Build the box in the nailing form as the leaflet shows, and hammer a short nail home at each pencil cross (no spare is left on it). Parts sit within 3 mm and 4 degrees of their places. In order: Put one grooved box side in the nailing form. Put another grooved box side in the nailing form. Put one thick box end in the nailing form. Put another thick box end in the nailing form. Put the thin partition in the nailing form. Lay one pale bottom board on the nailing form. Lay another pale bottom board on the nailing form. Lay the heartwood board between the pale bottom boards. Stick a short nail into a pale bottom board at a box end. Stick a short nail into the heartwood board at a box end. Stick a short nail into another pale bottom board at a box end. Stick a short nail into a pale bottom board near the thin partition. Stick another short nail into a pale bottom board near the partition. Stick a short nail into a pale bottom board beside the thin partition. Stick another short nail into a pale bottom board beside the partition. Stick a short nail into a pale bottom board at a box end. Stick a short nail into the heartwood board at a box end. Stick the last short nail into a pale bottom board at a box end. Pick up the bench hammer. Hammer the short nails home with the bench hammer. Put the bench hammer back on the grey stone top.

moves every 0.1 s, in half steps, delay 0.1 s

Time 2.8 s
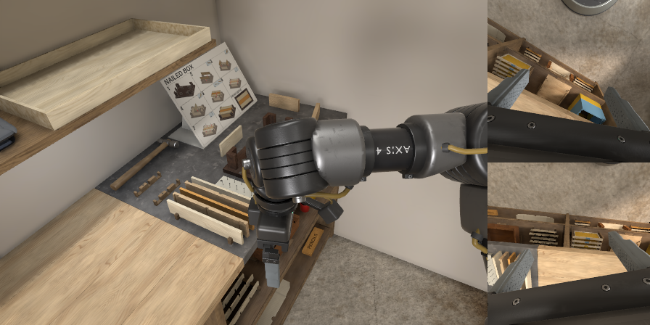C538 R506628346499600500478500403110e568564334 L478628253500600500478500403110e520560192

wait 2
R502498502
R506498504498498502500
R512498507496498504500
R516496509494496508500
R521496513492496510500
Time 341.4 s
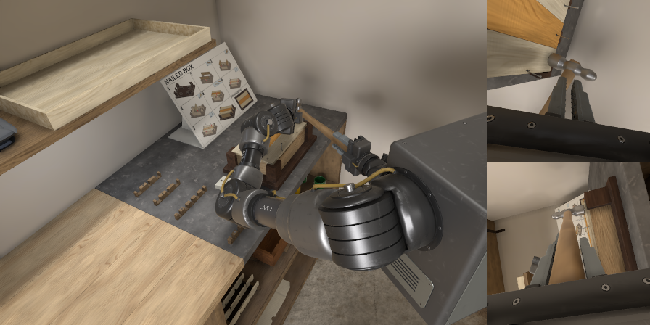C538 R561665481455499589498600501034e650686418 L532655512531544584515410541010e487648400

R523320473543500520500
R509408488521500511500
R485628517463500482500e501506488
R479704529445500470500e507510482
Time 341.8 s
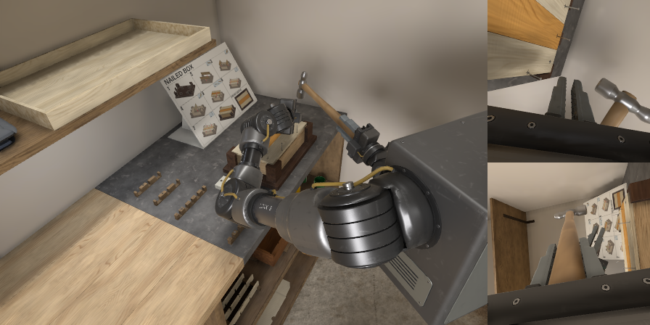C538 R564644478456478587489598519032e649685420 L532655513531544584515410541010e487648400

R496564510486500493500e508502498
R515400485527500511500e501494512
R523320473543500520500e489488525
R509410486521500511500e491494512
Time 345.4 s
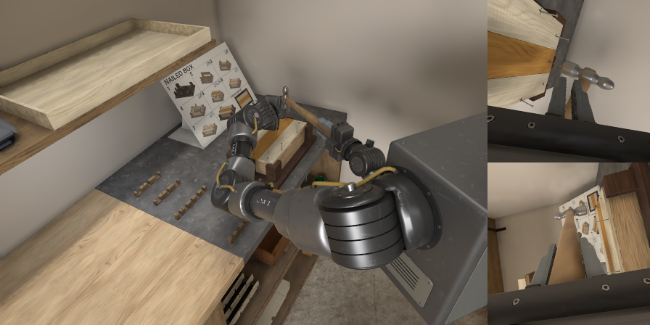C538 R550655487456501590500600499032e635681423 L521655520530544585515410541010e485643403

R502376502537500518500
R500440498521500511500
R500580496477500489500e507512482
R500630496463500482500e511518471
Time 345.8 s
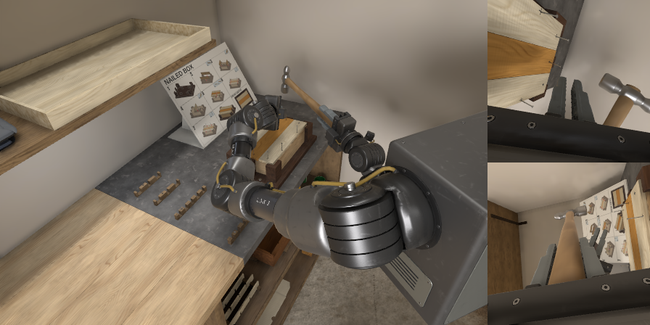C538 R550640488457482589492598516032e635679426 L521655520530544585515410541010e485643403

R502536498494502496500e506504494
R502426502529502513500e499488520
R502376502537500518500
R500440498523500511500
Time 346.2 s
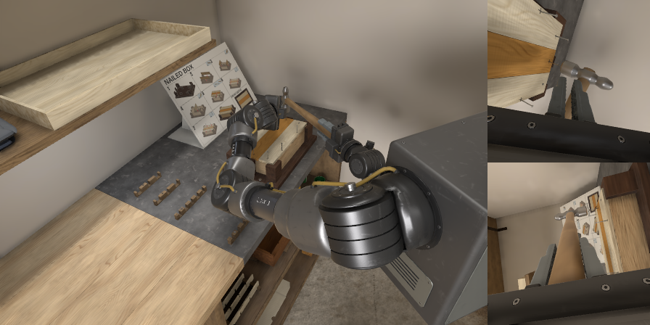C538 R550650488457494590498600505032e635680424 L521655520530544585515410541010e485642403

R500580496477498489500
R500628496463500482500
R502538498492500496500e508506494
R502424502529502515500e501488526
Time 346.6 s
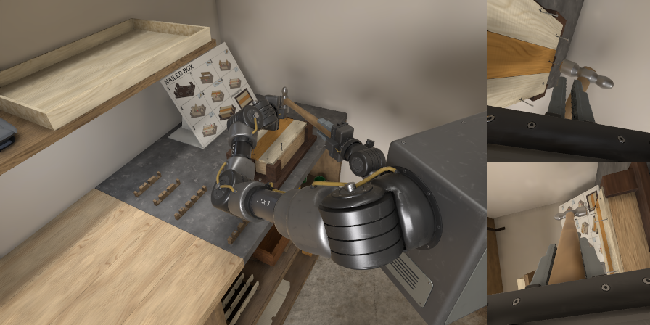C538 R550655487456501590500600499032e635681422 L521655520530544585515410541010e485643403

R502376504539500518500
R500440498523500511500
R500582496477500489500
R500628496463500482500
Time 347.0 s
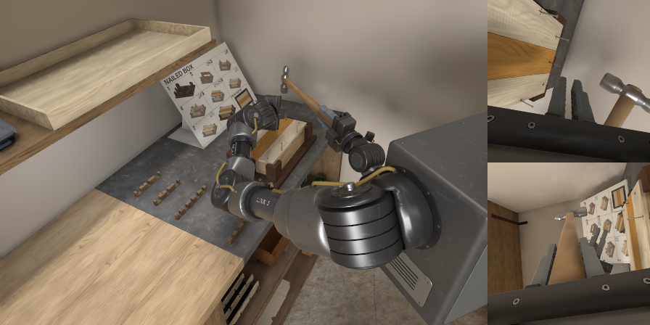C538 R550640488457482589492598516032e635679426 L521655520530544585515410541010e485643403

R500530496498500500500e510506496
R502418500537500516500e507488528
R504366500549500524500e500478542
R502442498525500511500
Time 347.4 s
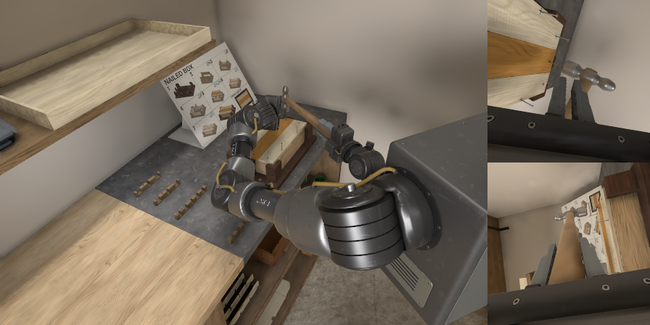C538 R550650488457491590496600508032e636681424 L521655520530544584515410541010e485643403

R498598500465500484500
R496646498449500474500
R500542498490500496500e506506490
R504418500533500517500e507488526
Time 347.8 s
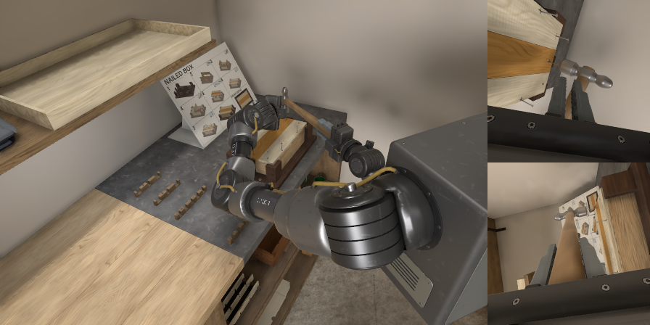C538 R550653488457498590499600502032e635682422 L521655520530544585515410541010e485643403

R504360502547500524500e498476542
R502434496527500513500e501490518
R498594498469500483500e505514478
R498646498449500474500
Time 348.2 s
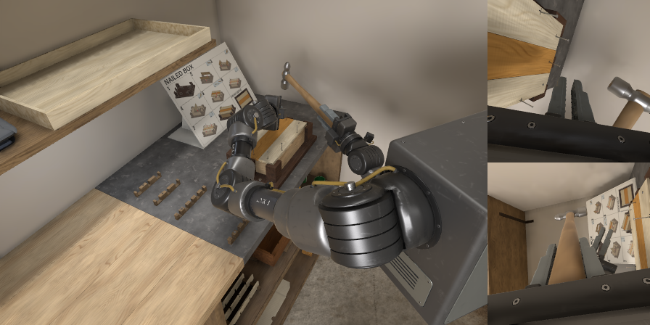C538 R550639488458476588490597521032e636679427 L521655520530544584515410541010e485642403

R500538498490500496500
R504420500533500515500
R504362500549500524500
R500434498529500515500e503490520
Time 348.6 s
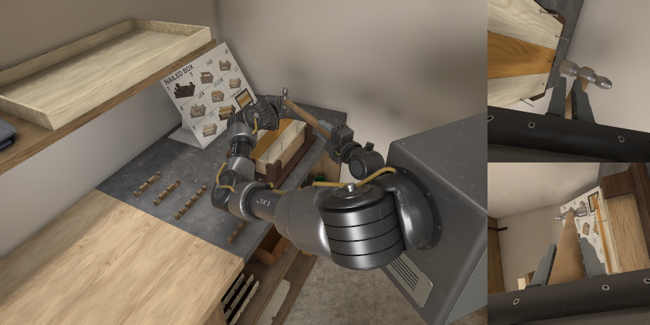C538 R550651488457493590497600507032e636681423 L521655520530544585515410541010e485643403

R498592498469500485500e503510482
R500640494447500474500
R507524486490500494500
R513390481535500514500
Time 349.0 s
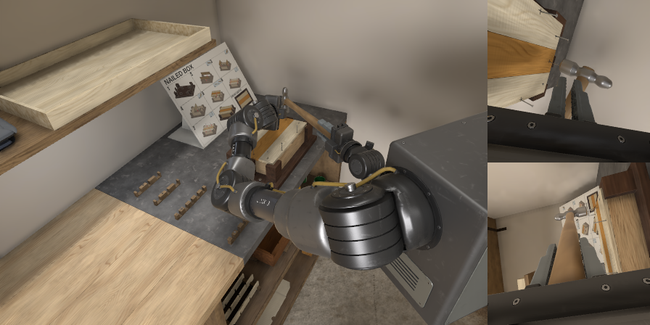C538 R550656487457499590500600500031e636681422 L521655520530544585515410541010e485643403

R515330481551500526500e498480538
R513348481551500526500
R509418488
R502476494510498504500
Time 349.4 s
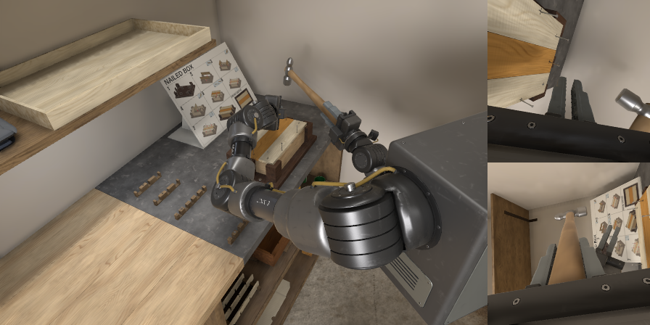C538 R552632484459472587488596525032e635679427 L521655520530544585515410541010e485643403

hold
R500494500506500504500
R500498502
R493516516504502504500
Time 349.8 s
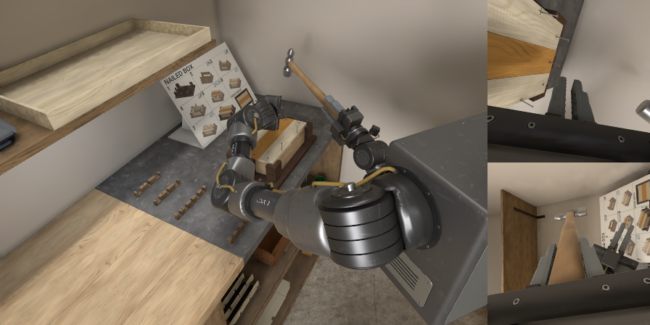C538 R553630484458470586487595527032e635678428 L521655520530544585515410541010e485643403

R485550529498502500500
R483636529463502484500e501514474
R489696513435502469500e500524454
R498614498463502482500
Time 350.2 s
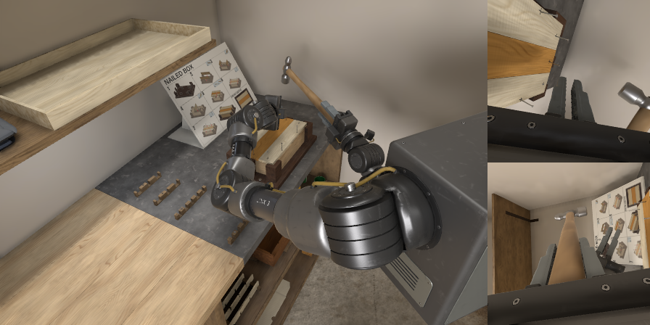C538 R550641488458480589491598518032e635679426 L521655520530544585515410541010e485643403

R504466496518500509500
R506382498543500520500
R504376498545500524500
R500512498500500500500e502502500
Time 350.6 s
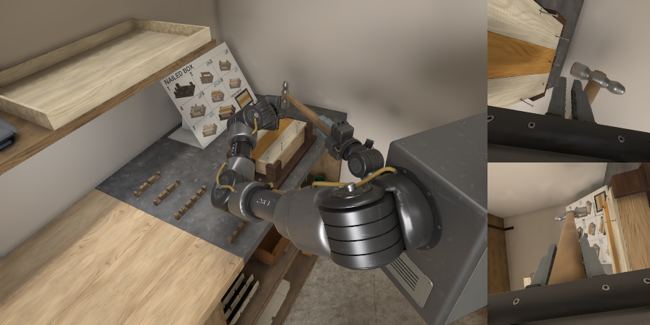C538 R550647488458487590494599511032e635680424 L521655520530544585515410541010e485643403

R496640498449498474500e505516470
R498608498463500482500e505514476
R502468498514500507500
R504384502543500520500
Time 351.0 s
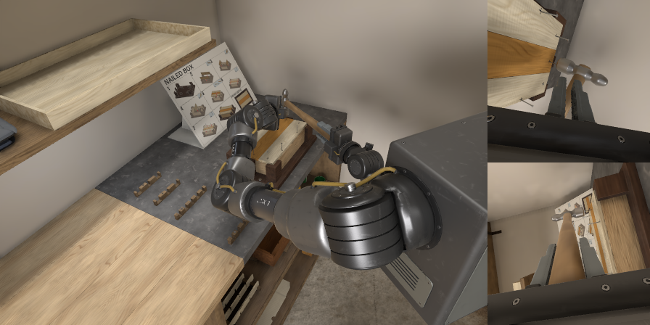C538 R550656488457501590500600499032e635681422 L521655520530544585515410541010e485642403

R502374500547500522500
R500510498500500500500e502502498
R498642498449500476500e502518466
R500610498461500482500
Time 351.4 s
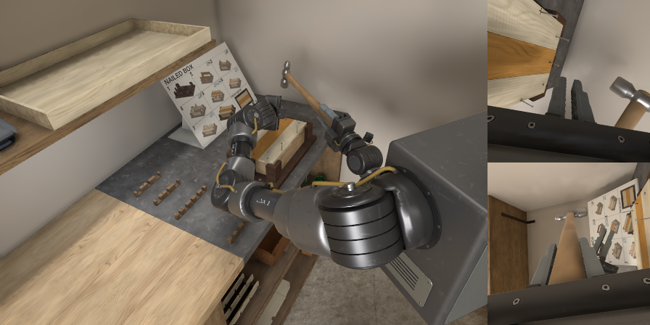C538 R550642488459479589491598519032e635679426 L521655520530544585515410541010e485643403

R500468498516500507500
R504384500543500520500
R502374498547500524500
R500512498500500500500e504500502
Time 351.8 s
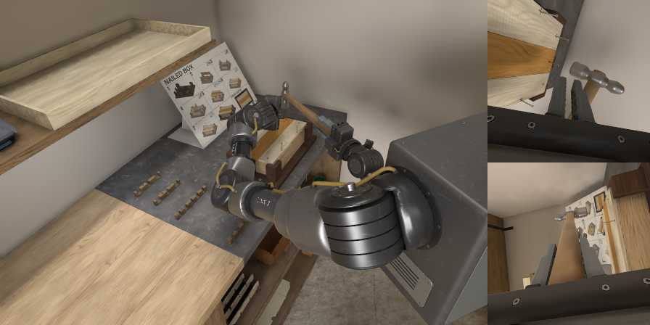C538 R550647488458487590494599511032e635680424 L521655520530544584515410541010e485643403

R498638498451500476500e505516470
R504600492461500482500e505516472
R511446485514500507500e502500504
R517352481545500522500e501486530
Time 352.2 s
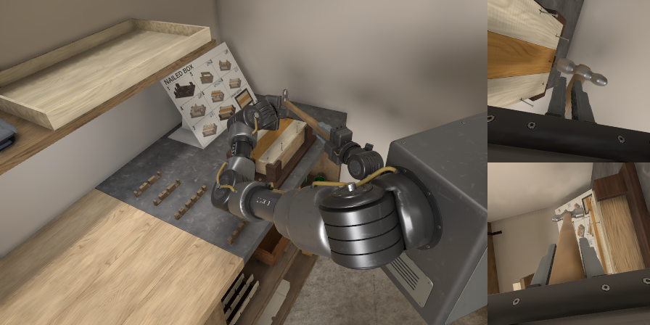C538 R550657488458501591500600499032e635681422 L521655520530544585515410541010e485642403

R517326479555500528500e498478540
R511386483541500518500
R506450492
hold
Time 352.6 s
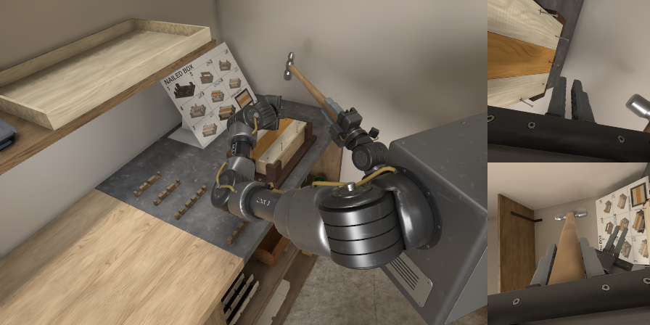C538 R553630484460470587487595527032e635678427 L521655520530544585515410541010e485642403

hold
R500496498506500504500
R502494498
hold
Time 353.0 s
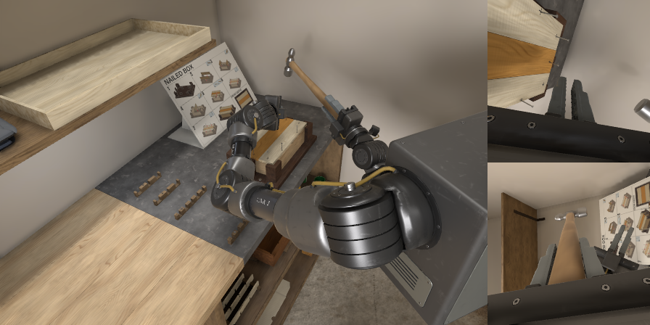C538 R553630484460470587487595527032e634678427 L521655520530544585515410541010e485643403

hold
R481646523461500482500
R470760539428500465500e506526454
R483684523451502474500e507518470
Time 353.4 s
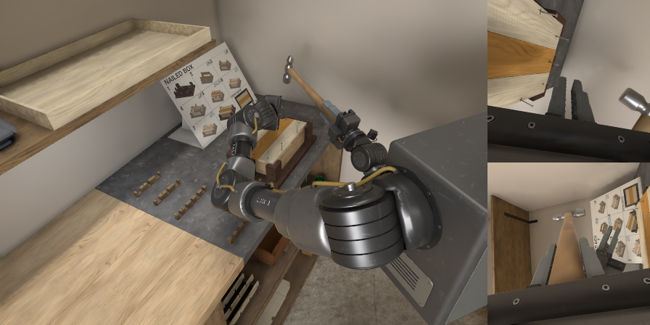C538 R551644487458485590493599513032e635679426 L521655520530544585515410541010e485642403

R508462494512502505500
R523346475541500518500
R519330475547500524500
R496514500500500500500e502502500
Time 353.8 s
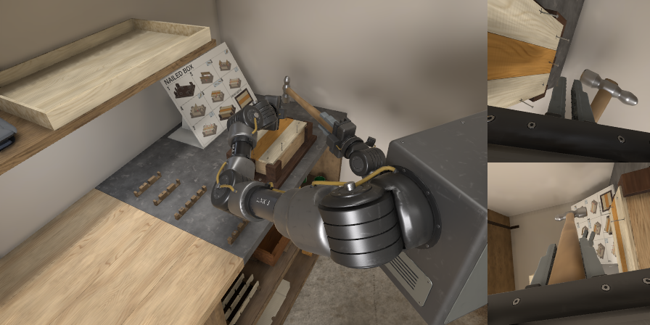C538 R551641486459482589492598516032e635680424 L521655520530544584515410541010e485643403

R475700527445500472500e501516472
R483660523457500478500e505514476
R506466496512500507500e502496506
R523346475539500520500e499486526
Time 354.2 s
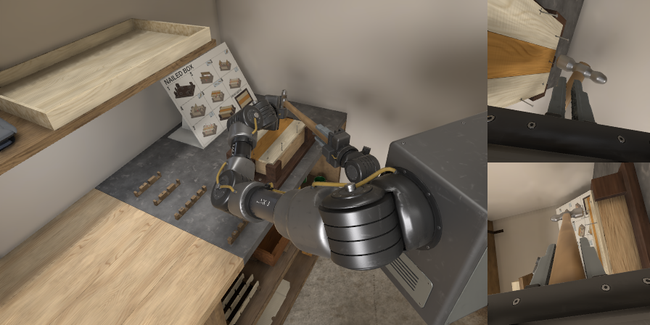C538 R549658488458497591499600503032e635681422 L520655520530544585515410541010e485643403

R521330473547500524500e493482532
R498516500500500500500e502502498
R475700529447500472500e503516468
R483658523457500478500e503514472
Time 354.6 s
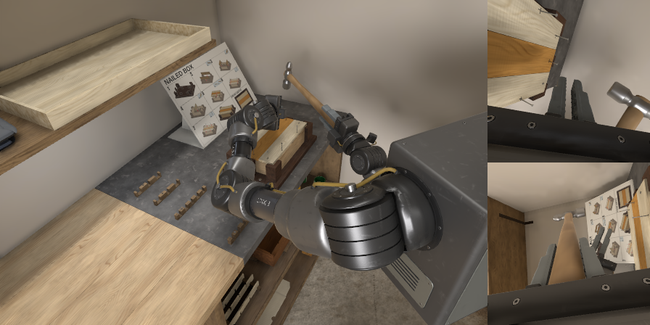C538 R551646486458486590494599513032e635679426 L521654519530544585515410541010e485643403

R506464496510500508500e500498506
R523346475539500520500e497486526
R521330473547500524500e493482532
R496518500502500500500e504500498
